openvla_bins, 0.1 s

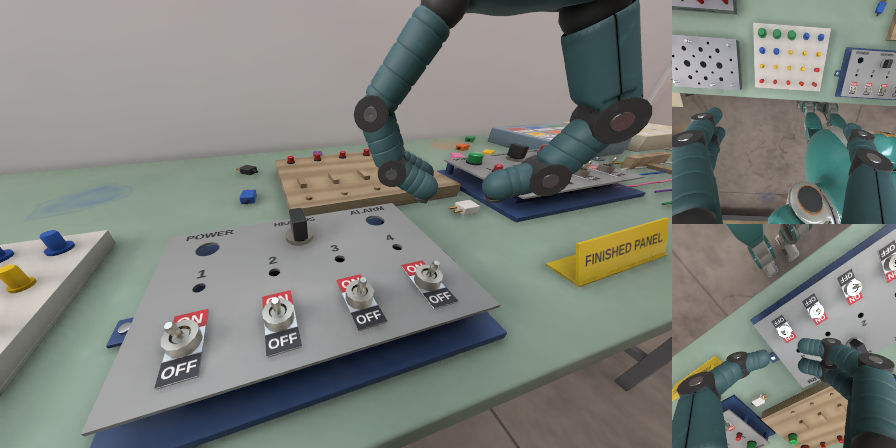R 76 -22 152, -1 83 55, -97 -13 19, 27, tips 0 -23 133, 12 22 135, -12 22 135. L -360 -176 -110, 0 84 55, 95 -16 26, 126, tips 0 75 145, 12 -74 147, -12 -74 147. Base. Head -18 33. Camera 183, 0 -84 -55

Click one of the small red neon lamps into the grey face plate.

128 128 128 128 128 128 214 128 115 128 128 138 129 128 138 128 128 128 128 128 128 128 255 128 128 128 128 128 128 128 128 128 128 128 128 128 128
